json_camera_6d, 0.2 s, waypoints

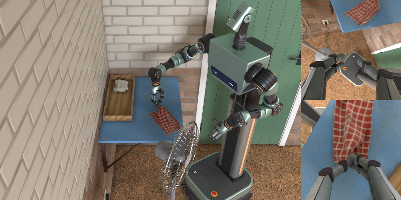R 55 24 2238, 10 87 48, -81 35 -47, 0, tips 0 -5 145, 12 4 147, -12 4 144. L 383 201 1949, -41 41 81, 40 -72 57, 30, tips 0 24 146, 12 -23 147, -12 -23 147. Base. Camera 2322, -1 -78 -63
{"right": {"position": [0.055, 0.024, 2.238], "rotation": [0.578, 0.342, -0.741, -0.810, 0.353, -0.469], "gripper": 0.000, "thumb": [0.000, -0.005, 0.145], "index": [0.012, 0.004, 0.147], "middle": [-0.012, 0.004, 0.144]}, "left": {"position": [0.383, 0.201, 1.949], "rotation": [-0.818, -0.559, -0.136, 0.399, -0.721, 0.567], "gripper": 0.030, "thumb": [0.000, 0.024, 0.146], "index": [0.012, -0.023, 0.147], "middle": [-0.012, -0.023, 0.147]}, "base": [0.000, 0.000, 0.000]}

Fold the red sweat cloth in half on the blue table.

{"right": {"position": [0.069, 0.012, 2.229], "rotation": [0.577, 0.366, -0.730, -0.809, 0.378, -0.450], "gripper": 0.000, "thumb": [0.000, 0.004, 0.140], "index": [0.012, -0.006, 0.142], "middle": [-0.012, 0.002, 0.143]}, "left": {"position": [0.383, 0.201, 1.949], "rotation": [-0.817, -0.559, -0.137, 0.399, -0.721, 0.566], "gripper": 0.030, "thumb": [0.000, 0.024, 0.146], "index": [0.012, -0.023, 0.146], "middle": [-0.012, -0.023, 0.147]}, "base": [0.000, 0.000, 0.000]}
